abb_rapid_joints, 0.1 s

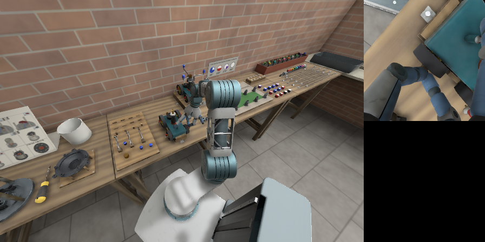R joints 113 -62 23 104 -18 57 -8, 277 -390 930, 8 17 -98, 89 -46 -1, 0, tips 0 -6 156, 108 0 150, 0 6 157, -109 0 150. Torso joints 585. Base. Head -54 46. Camera -13 98 1557, 40 -56 -72, -81 -59 0
MoveAbsJ [113.1,-62.4,22.6,103.5,-18.4,57.2,-7.7], vmax, fine, tool0;
g_MoveTo 0.0;
Set_thumb [0.0,-6.1,156.5];
Set_index [107.7,0.0,150.3];
Set_middle [0.0,6.2,157.0];
Set_ring [-108.9,0.0,149.9];
Set_torso [584.6];
Set_base [0.0,0.0,0.0];
Set_head [-54.2,46.4];

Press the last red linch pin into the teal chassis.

MoveAbsJ [111.8,-60.0,19.5,101.5,-21.4,62.3,-5.2], vmax, fine, tool0;
Set_thumb [0.0,16.9,140.5];
Set_index [107.4,0.0,150.5];
Set_middle [0.0,-28.8,129.0];
Set_ring [-107.4,0.0,150.6];
Set_base [0.1,0.0,0.0];
